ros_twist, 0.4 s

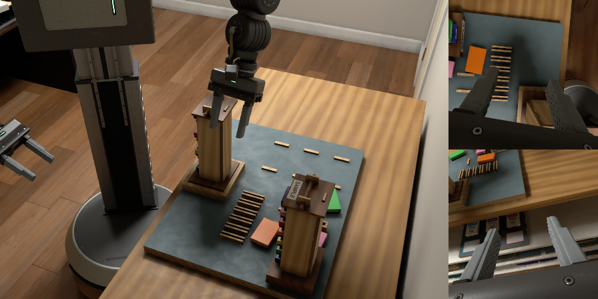R 491 -115 1011, 45 76 -48, 86 -51 0, 56. L 542 318 1115, 33 -26 -91, -62 -78 0, 57. Base. Camera 1374 189 1756, -76 11 -64, 15 99 0

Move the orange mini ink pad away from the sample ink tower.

right_twist: {linear: {x: 0.000, y: 0.000, z: 0.000}, angular: {x: 0.00, y: 0.00, z: 0.00}}
right_gripper: {position: 0.056}
left_twist: {linear: {x: 0.091, y: 0.087, z: -0.241}, angular: {x: 0.00, y: 0.00, z: 0.00}}
left_gripper: {position: 0.057}
cmd_vel: {linear: {x: 0.000, y: 0.000}, angular: {z: 0.000}}
